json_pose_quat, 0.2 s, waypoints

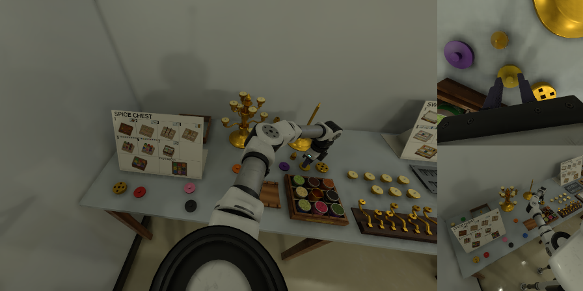R 724 -444 31, 0 1 -100, 61 -79 -1, 30. Base. Head 0 48. Camera 249 0 697, 67 0 -74, 0 -100 0
{"arm": {"position": [0.724, -0.444, 0.031], "rotation": [0.006, -0.947, -0.321, 0.000], "gripper": 0.030}, "base": [0.000, 0.000, 0.000], "head": [-0.001, 0.839]}

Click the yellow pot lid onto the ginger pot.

{"arm": {"position": [0.724, -0.444, 0.022], "rotation": [0.005, -0.947, -0.321, -0.001]}, "head": [0.002, 0.841]}
